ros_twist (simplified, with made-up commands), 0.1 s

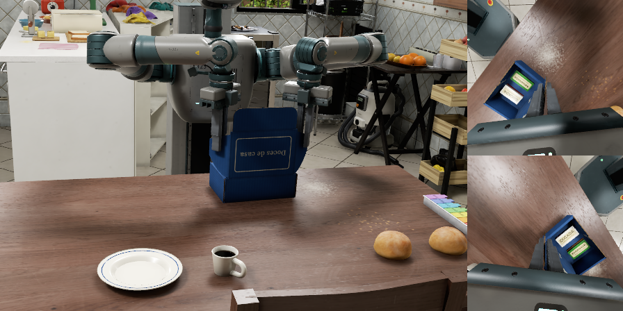R 640 -127 163, 0 0 -100, -66 75 0, 8. L 637 123 162, 0 0 -100, 64 77 0, 9. Base. Camera 2174 -563 672, -90 28 -32, 28 96 5

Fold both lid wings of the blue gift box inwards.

right_twist: {linear: {x: -0.036, y: 0.040, z: 0.003}, angular: {x: -0.02, y: -0.01, z: -1.30}}
right_gripper: {position: 0.009}
left_twist: {linear: {x: -0.028, y: -0.044, z: 0.003}, angular: {x: 0.01, y: -0.01, z: 1.28}}
left_gripper: {position: 0.006}
cmd_vel: {linear: {x: 0.000, y: 0.000}, angular: {z: 0.00}}
